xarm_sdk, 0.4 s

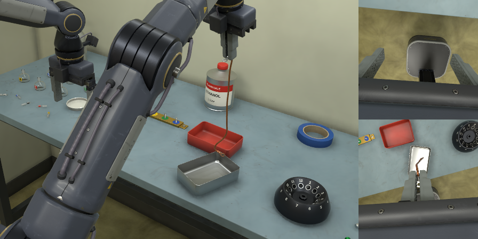R 641 -202 1230, 28 0 -96, -21 -98 -6, 5. L 486 148 1049, 0 0 -100, 0 -100 0, 110. Camera -179 -572 1576, 74 44 -51, 54 -84 5
right.set_servo_cartesian([640.8, -202.1, 1229.5, -176.7, -15.8, -12.9])
right.set_gripper_position(36)
left.set_servo_cartesian([485.7, 147.7, 1049.3, -180.0, 0.1, 0.0])
left.set_gripper_position(850)

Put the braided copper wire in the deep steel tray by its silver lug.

right.set_servo_cartesian([640.5, -202.4, 1205.9, -176.6, -14.6, -12.9])
right.set_gripper_position(0)
